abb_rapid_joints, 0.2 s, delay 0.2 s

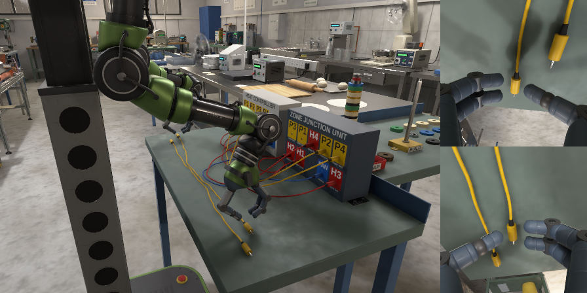R joints 6 -20 91 -12 -107 -2, 239 -284 826, 5 -18 -98, 100 0 5, 24, tips 0 -21 129, 12 20 130, -12 20 130. L joints 35 -11 84 -28 -98 -31, 253 423 827, 6 18 -98, -100 4 -6, 24, tips 0 21 130, 12 -20 131, -12 -20 131. Torso joints 819. Base. Camera -60 -850 1280, 35 86 -37, 92 -38 -1
T_ROB_R: MoveAbsJ [6.3,-19.8,90.8,-12.1,-107.5,-2.0], vmax, fine, tool0;
T_ROB_R: g_MoveTo 24.1;
T_ROB_R: Set_thumb [0.0,-21.1,129.4];
T_ROB_R: Set_index [11.5,20.4,130.3];
T_ROB_R: Set_middle [-11.5,19.8,130.2];
T_ROB_L: MoveAbsJ [34.9,-11.5,84.4,-28.3,-98.4,-30.6], vmax, fine, tool0;
T_ROB_L: g_MoveTo 24.1;
T_ROB_L: Set_thumb [0.0,21.0,129.8];
T_ROB_L: Set_index [11.5,-20.2,130.6];
T_ROB_L: Set_middle [-11.5,-20.2,130.7];
Set_torso [819.5];
Set_base [0.0,0.0,0.0];

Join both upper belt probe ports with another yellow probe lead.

T_ROB_R: MoveAbsJ [7.8,-18.8,86.7,-13.7,-103.6,-3.5], vmax, fine, tool0;
T_ROB_R: g_MoveTo 24.0;
T_ROB_R: Set_thumb [0.0,-21.0,129.4];
T_ROB_R: Set_index [11.5,20.6,130.3];
T_ROB_R: Set_middle [-11.5,20.5,130.2];
T_ROB_L: MoveAbsJ [36.3,-9.6,79.3,-28.9,-94.8,-30.6], vmax, fine, tool0;
T_ROB_L: Set_thumb [0.0,21.8,129.9];
T_ROB_L: Set_index [11.5,-20.7,130.7];
T_ROB_L: Set_middle [-11.5,-20.6,130.7];
